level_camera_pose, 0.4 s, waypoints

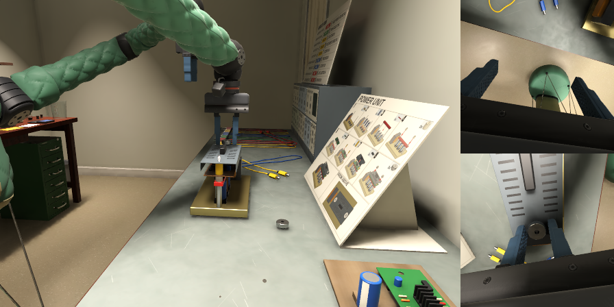R -9 159 791, 0 100 0, -100 0 -1, 32. L -128 2 1031, 0 100 0, -4 0 -100, 110. Camera 1107, 0 24 97, 100 -1 0
R498540448500600500400500499032 L468501508500600500496500400110

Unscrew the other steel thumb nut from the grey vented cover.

R498540448499600500400499499021
